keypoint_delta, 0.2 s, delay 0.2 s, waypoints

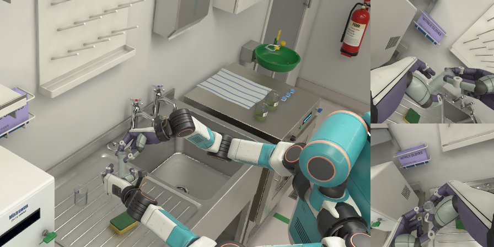R -58 1063 1368, -51 64 -58, -66 15 74, 21, tips 15 27 122, 24 63 123, 6 63 123, -7 28 64, -17 30 57. L -59 1108 1351, 14 21 97, 99 -10 -12, 52, tips 15 -14 122, 24 -81 123, 6 -81 123, -8 -31 78, -18 -32 70. Camera 1511, 8 55 83, 99 -13 0

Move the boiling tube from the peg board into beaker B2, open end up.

R502503505487499510507495488t502517495i499494499m499489496r500500498l501500501 L500499496504498499495500500t500500500i500500500m500500500r500500500l500500501
